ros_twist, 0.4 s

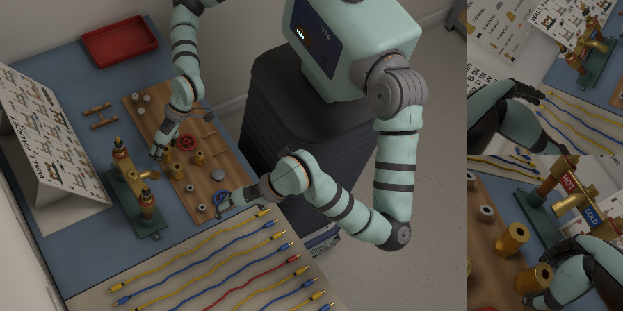R 435 -68 41, 0 0 -100, 94 35 -1, 43, tips 12 11 105, 20 67 105, 5 68 105. L 410 254 245, 0 0 -100, -94 34 0, 81, tips 13 10 103, 18 -89 104, 3 -90 105. Base. Camera 813 695 1458, -32 -40 -86, -86 50 9

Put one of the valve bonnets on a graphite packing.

right_twist: {linear: {x: 0.000, y: 0.000, z: 0.000}, angular: {x: 0.00, y: 0.00, z: 0.00}}
right_gripper: {position: 0.030}
right_thumb: {thumb_x: 0.000, thumb_y: 0.019, thumb_z: 0.000}
right_index: {index_x: 0.000, index_y: -0.017, index_z: 0.000}
right_middle: {middle_x: 0.000, middle_y: -0.019, middle_z: 0.000}
left_twist: {linear: {x: 0.000, y: 0.000, z: 0.000}, angular: {x: 0.00, y: 0.00, z: 0.00}}
left_gripper: {position: 0.081}
left_thumb: {thumb_x: 0.000, thumb_y: 0.000, thumb_z: 0.000}
left_index: {index_x: 0.000, index_y: 0.000, index_z: 0.000}
left_middle: {middle_x: 0.000, middle_y: 0.000, middle_z: 0.000}
cmd_vel: {linear: {x: 0.000, y: 0.000}, angular: {z: 0.000}}
